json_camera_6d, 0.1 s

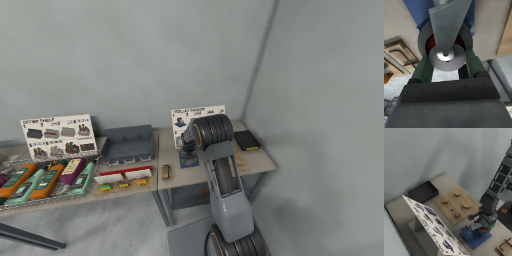R -19 200 819, 0 77 63, 100 -5 6, 71. Base. Camera 1582, 0 -78 -63
{"arm": {"position": [-0.019, 0.200, 0.819], "rotation": [-0.079, -0.632, 0.771, 0.997, -0.048, 0.062], "gripper": 0.071}, "base": [0.000, 0.000, 0.000]}

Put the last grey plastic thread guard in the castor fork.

{"arm": {"position": [-0.019, 0.199, 0.820], "rotation": [-0.079, -0.633, 0.770, 0.997, -0.047, 0.064], "gripper": 0.068}, "base": [0.000, 0.000, 0.000]}
